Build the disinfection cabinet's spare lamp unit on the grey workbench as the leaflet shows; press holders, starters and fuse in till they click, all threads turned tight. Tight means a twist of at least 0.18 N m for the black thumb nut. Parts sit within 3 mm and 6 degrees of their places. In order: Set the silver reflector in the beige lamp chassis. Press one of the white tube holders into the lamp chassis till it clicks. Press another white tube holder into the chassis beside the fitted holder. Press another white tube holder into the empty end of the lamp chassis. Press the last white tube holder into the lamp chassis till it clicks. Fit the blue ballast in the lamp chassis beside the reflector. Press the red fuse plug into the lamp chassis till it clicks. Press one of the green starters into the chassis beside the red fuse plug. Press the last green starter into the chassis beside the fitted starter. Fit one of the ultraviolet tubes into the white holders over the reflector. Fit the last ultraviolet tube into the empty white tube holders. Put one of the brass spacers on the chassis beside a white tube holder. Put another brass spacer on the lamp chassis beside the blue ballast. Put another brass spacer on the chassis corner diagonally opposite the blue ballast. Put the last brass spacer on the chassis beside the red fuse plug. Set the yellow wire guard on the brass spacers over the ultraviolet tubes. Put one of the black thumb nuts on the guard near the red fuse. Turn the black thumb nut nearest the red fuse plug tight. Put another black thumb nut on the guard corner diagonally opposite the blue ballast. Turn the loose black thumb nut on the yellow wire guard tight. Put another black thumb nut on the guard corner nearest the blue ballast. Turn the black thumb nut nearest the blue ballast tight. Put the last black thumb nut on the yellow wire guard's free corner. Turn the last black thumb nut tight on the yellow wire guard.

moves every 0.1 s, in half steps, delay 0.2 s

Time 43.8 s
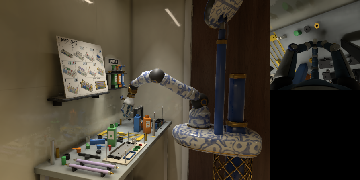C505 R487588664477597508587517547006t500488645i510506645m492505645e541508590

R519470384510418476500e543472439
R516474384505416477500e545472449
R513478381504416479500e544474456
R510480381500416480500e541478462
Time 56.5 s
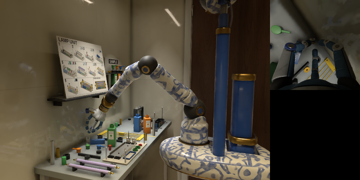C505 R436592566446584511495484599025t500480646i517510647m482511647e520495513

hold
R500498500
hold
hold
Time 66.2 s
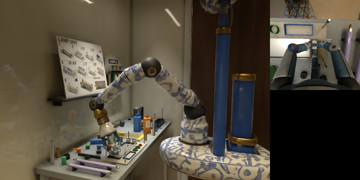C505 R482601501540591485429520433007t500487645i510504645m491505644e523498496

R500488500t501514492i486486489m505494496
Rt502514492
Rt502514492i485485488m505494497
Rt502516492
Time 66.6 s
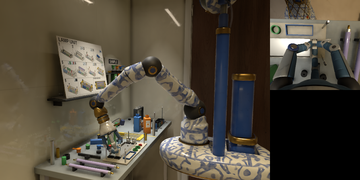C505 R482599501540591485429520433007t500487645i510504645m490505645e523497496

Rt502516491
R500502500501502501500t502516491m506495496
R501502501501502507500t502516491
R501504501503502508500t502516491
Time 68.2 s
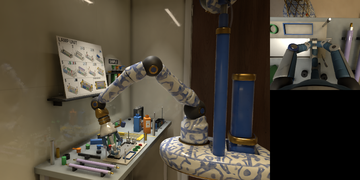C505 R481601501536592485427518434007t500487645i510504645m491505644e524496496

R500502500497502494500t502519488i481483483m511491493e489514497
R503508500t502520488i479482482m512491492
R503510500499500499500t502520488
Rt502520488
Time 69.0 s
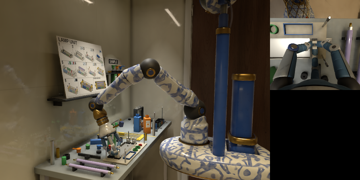C505 R481601501541590483428520434007t500488645i510505645m491505644e521499496

R504510499504500507500t502520488
R506514497504500510500t502520488
R504518499t502520488
R504518499t502520488
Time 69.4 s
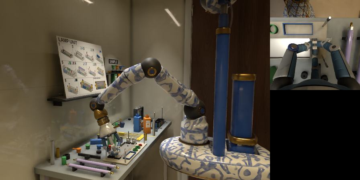C505 R481602501538591485427519434007t500488645i510505645m491505644e523498495

R504518499t500518490i476488483m521488485
R504520499
hold
hold
R504512499
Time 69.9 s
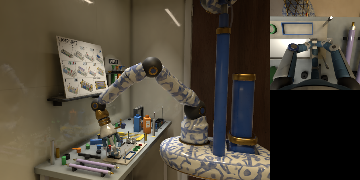C505 R481603501536592485426518435007t500487645i510505645m491505644e523497495

R501506499
R500500500
R500496500
hold
Rt500516491i479488485m518489486
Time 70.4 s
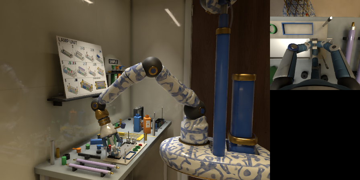C505 R481602501536592485427518435007t500488645i510505645m491506644e524497495

Rt500518490i477487483m520488485
Rm520488484
Rt500514493i482490488m516490489
Rt500505498i494496497m506497497
Rt500499500i501500500m499500500
Rt500499500i501501500m499501500
R501494501t500498500i501501500m498501500
R501484501t500498499i501501499m498501499
R501472501t500497499i502501499m498501499
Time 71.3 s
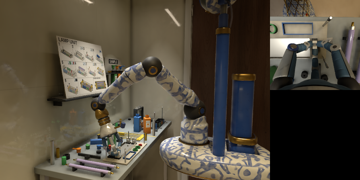C505 R481602501536592485427518435011t500486646i512506646m490507645e524497495

R501460510504504501500i502500499m498501500
R502448527508512503500i503501500m497501501
R503440554514526506500t500498501i503502501m497501502e534466508
R505438578520536508500i503502502m496502502
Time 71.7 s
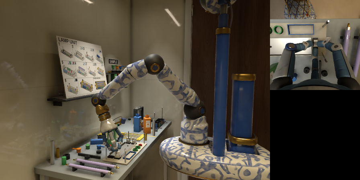C505 R481595502535593486425519437016t500483645i513507645m487508644e526494496

R505440595526544511500
R505442606527550513500t500499501
R503446613524552515500t500499501e531472520
R502454617521550515500
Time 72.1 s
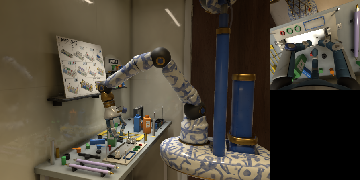C505 R482583519525597492409520463022t500481646i517509647m484509646e534486499

R502468620520548514500
R499482623518546515500
R496494623516542515500e483504523
R493506623513538515500e469514526
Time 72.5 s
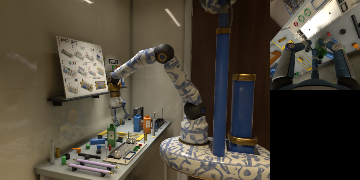C505 R482574544512599499401512500023t500480647i517510647m483510646e539481504

R489516625510536516500
R486522625510534516500
R482526623507530516500
R478528622506530517500
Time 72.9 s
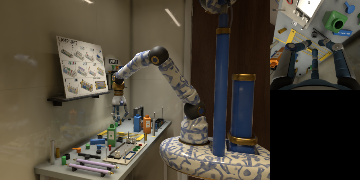C505 R480576570502600505404500528023t500480647i517510647m483510646e533483511

R475528619504528518500e454540564
R472528619504528518500
R469528619504528518500
R467528619501526518500
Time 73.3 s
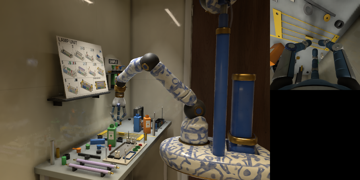C505 R476581596492599509413489548023t500480647i517510647m483510646e524490524

R465528618500526520500
R465530612500524520500
R468530601501522518500
R471532584500518517500
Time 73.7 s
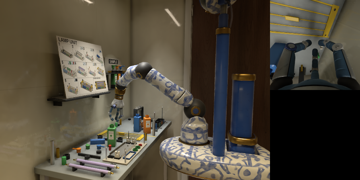C505 R469587621483598512426479564023t500480647i517510647m483510646e517501541

R478534557500512511500
R485534533500506508500e492536525
R490524513e493522510
Re497506503
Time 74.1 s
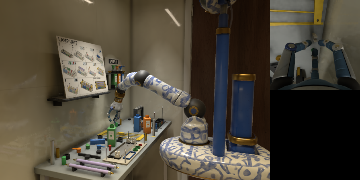C505 R464594636476596515436473572023t500480647i517510647m483510646e515512556

hold
R499500499500500500500
hold
hold
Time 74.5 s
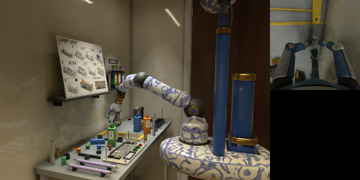C505 R463596637474596515437472572023t500480647i517510647m483510646e514515557

R499510499t500498500i502502500m497501500
R496522499501498499500t500497500i503502500
R494526500501496499500
R496524501m499501500
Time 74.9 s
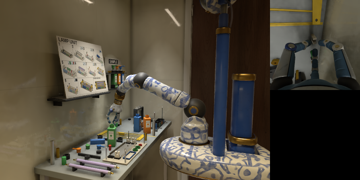C505 R463597637475596515437472572025t500479647i517510647m482510646e514515557

R499522501
R497518500
R497510500
hold
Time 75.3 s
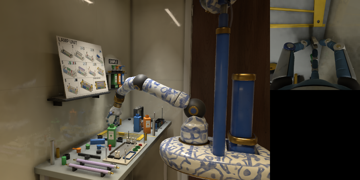C505 R462602637475596515436472571029t500477647i520512647m481511646e513518558

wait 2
Rt500505500i495497500m504498500
hold
Rt500505500i495497500m504498500
Rt500505500i495497499m504498500
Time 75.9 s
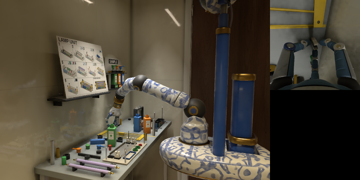C505 R462603637475596515436472571028t500478647i519511647m481511646e513519559

Rt500505500i495497500m504498500
Rt500505500i495497500m504498500
Rt500500499i500499500m504497500
Rm504497500
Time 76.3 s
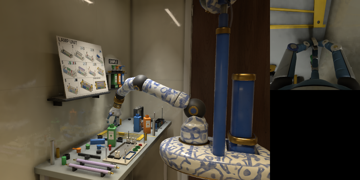C505 R462603637475596515436472571016t500484647i513508647m486508646e513519559

Rt500507497i492494496m505497497
Rt500516493i481489489m514492491
Rt500518492i478488486m516491488
Ri481488487
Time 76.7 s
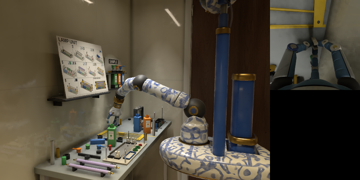C505 R462603637475596515436472571013t500485646i513507647m489506647e513519559

R500498500
R500496500i482487487
R500492500t500515492m515491490
R501488499i481486487m516491490
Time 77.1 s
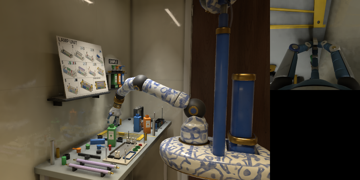C505 R462603637475596515436472571006t500488646i509507646m491505644e513519559

R503486500t500516491i481486486
R503486500i480486486m517491489
R501490501
R500494500
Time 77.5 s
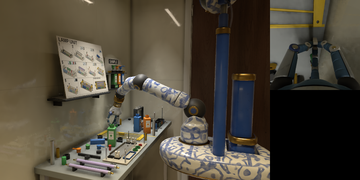C505 R462601637475596515436472571006t500488646i509507646m491505645e513518558

hold
hold
Ri481485486
R503490494501498499500
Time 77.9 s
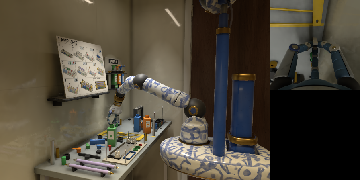C505 R462600637475596515436472571006t500488646i509507646m491505645e513517558

R507474484501494499500
R513460465504484496500
R518456439506472491500
R521454414507460487500t500517490i480484484
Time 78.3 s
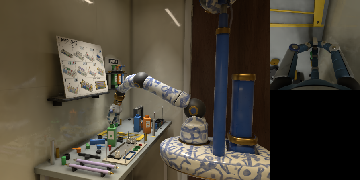C505 R463596635475596515433472569006t500488646i509506646m491505644e514515556

R525454395508452486500t500519488i478483482m520489486e521430416
R528454387508446483500t500520488i477482481e529432414
R528456384507444482500e539434418
R528458381506444483500e546438425
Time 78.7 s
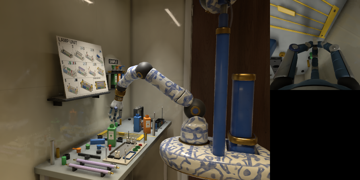C505 R468587617479597514414475544006t500489646i510506646m491505644e517501543

R526460380503444483500e552444430
R525462378500442483500e556450440
R522464378500442483500e556454449
R521470377497442483500e556460457
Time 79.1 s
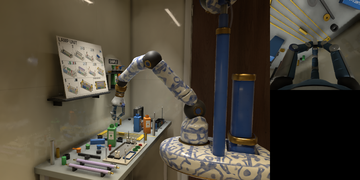C505 R473578592485598511401484506006t500489646i510506646m491505644e527487526

R518476377494444486500e552468467
R514484375491446486500
R511494373490450487500
R505508373490458490500
